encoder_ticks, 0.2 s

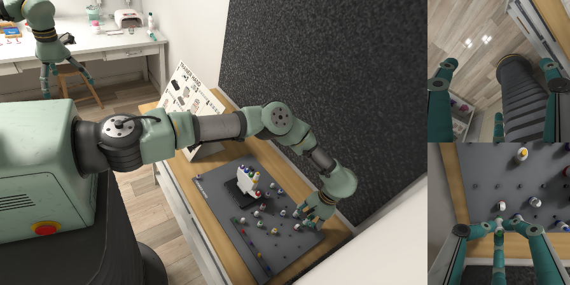R joints 96 81 122 58 48 70 42, -71 -784 68, 0 0 -100, 97 -24 0, 11, tips 0 -13 144, 13 7 144, -11 6 144. L joints 110 10 -97 88 -104 106 -48, 481 -14 337, 0 0 -100, 0 -100 0, 142, tips 0 82 147, 71 -41 147, -71 -41 147. Torso joints 406. Base. Camera -326 -276 820, 65 -26 -71, -27 -96 11
3145,2973,3431,2706,2588,2840,2530,11,0,-13,144,13,7,144,-11,6,144,3304,2165,945,3046,869,3258,1503,142,0,82,147,71,-41,147,-71,-41,147,406,0,0,2048

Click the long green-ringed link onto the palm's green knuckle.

3209,2857,3246,2873,2678,2934,2454,27,0,14,125,-22,-12,113,22,-13,114,3301,2166,949,3046,864,3263,1500,142,0,82,147,71,-41,147,-71,-41,147,406,0,0,2048
